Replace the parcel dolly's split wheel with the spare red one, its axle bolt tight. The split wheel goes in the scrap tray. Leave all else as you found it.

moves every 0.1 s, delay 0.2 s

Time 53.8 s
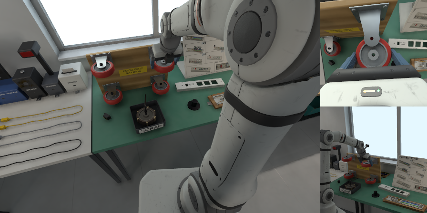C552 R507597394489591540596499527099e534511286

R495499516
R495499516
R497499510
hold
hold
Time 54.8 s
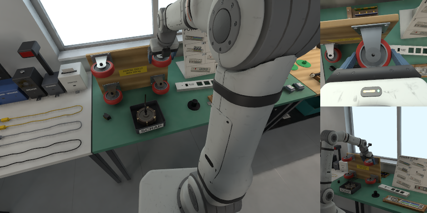C552 R504597404489591541596499527099e532513295

hold
R501492498
R502478495
R501471486499501500500
R498474473499502500500
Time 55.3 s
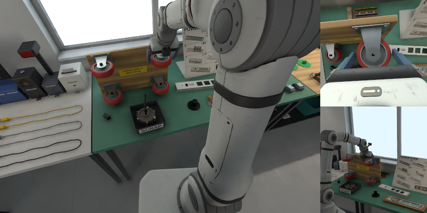C552 R504595403489591541596499527110e532513294

R495485458499503500500
R492498444498505500500
R487514441497506500460
R482529447496507499460
R479543458496507499460
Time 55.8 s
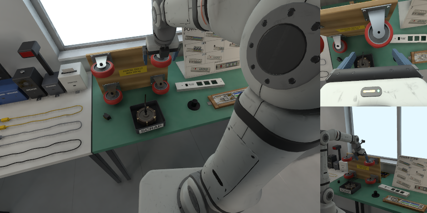C552 R503586386491591540597500523110e535509277

R477552467496507500460
R476555473496507500460
R476555476497507500460
R481548481498505500460
R489538488498503500460
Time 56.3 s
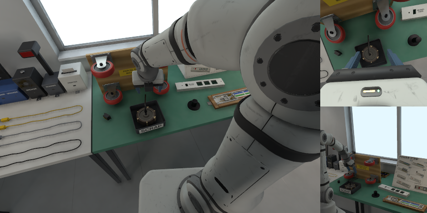C552 R490613363497594534600500508075e534509274

R495524494499502500466
R498510498
hold
hold
hold
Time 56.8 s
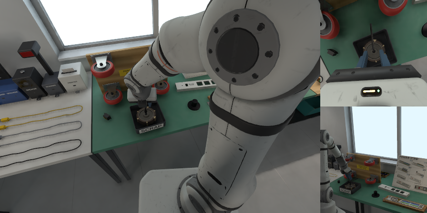C552 R485627358499595533600499503030e527510283

hold
R500511500
R500522501500499500500
R500524502500498500500
R500518502
R500515501
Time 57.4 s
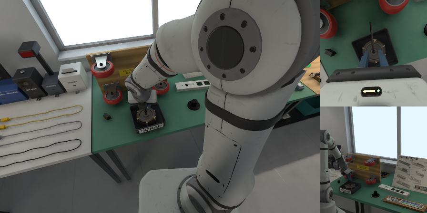C552 R485630358499595533600500504028e525511286

R500513501
R500508501
hold
hold
R500499500500500500472
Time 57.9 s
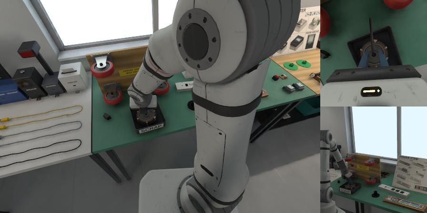C552 R485639359498594533600500505028e521513291

hold
hold
hold
hold
hold
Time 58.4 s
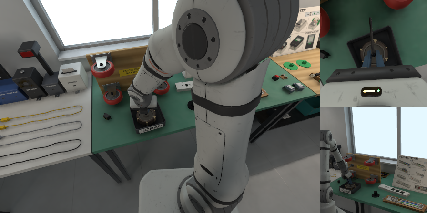C552 R485639359499594533600500505012e521513291

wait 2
R500487501
R500475502
R501468503
R501466504
R505461507501500500500
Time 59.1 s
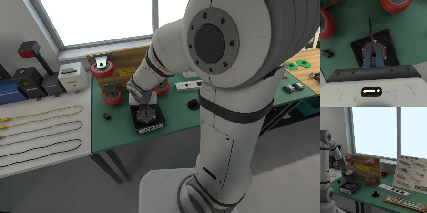C552 R485632360498594533600500505011e524512288

R509456511
R514450515501500500500
R516445518502500500500
R517442519
R517442520502501500500
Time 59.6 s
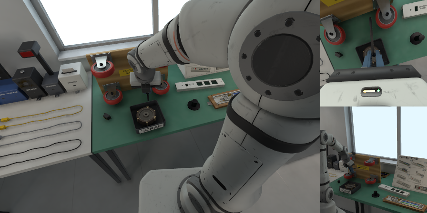C552 R490609365498594534600500505011e533509277

R517444523502501500500
R517447527502500500500
R516456538502500500500
R514466549502500500500
R511480556502500499500
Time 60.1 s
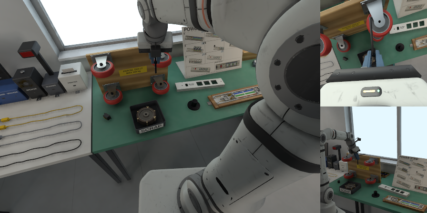C552 R499578378498593537600500505011e537509272

R509492555503500499500
R505505540
R503513522
R501510508
hold
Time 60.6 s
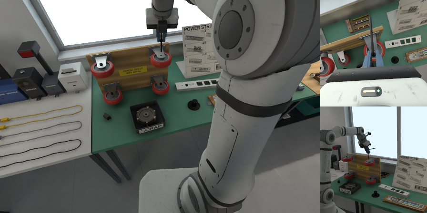C552 R504573403498592540600500505011e532511290

hold
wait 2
R500501500501501501500
R500503499
R499505499501500501500
R499505500
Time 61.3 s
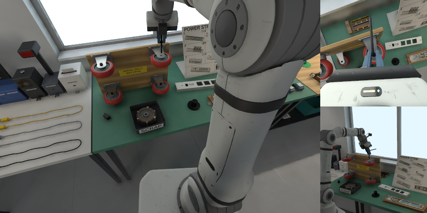C552 R505575404498591541600500504011e531512292

R500505500501500500500
R500505500
R500505500
R500506500
R500506499
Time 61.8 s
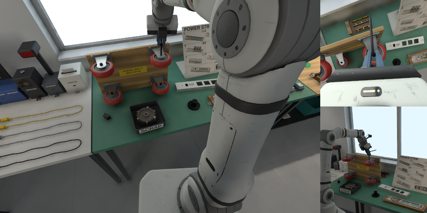C552 R504578404498591542600501504011e531512291

R500505499
R500505500
R500505500
R500505500
R500505500
